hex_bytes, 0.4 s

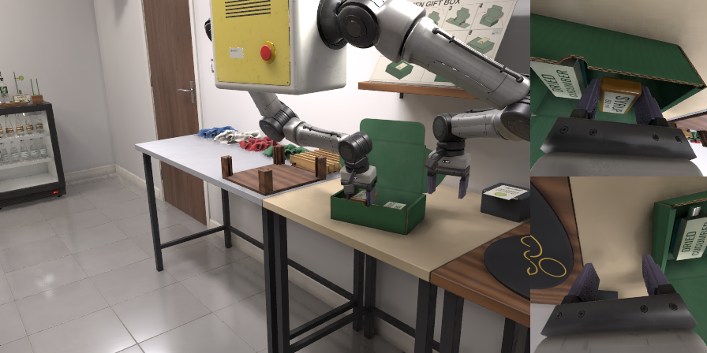R 475 409 1163, 0 100 0, -81 0 59, 68. L 273 472 1306, 16 96 22, -81 0 59, 55. Base. Camera 540, -1 29 96, 100 4 0

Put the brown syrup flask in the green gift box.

80080080080080080046987D7F89BB8008008007B2800800800
